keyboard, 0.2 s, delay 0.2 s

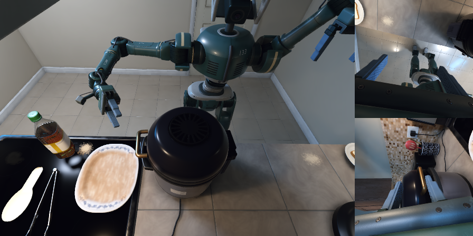R -203 469 394, 53 16 -83, -33 94 -3, 50. L 480 249 470, 0 100 0, -100 0 0, 110. Camera 1684, 2 76 65, 100 -3 0

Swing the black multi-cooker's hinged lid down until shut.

esc
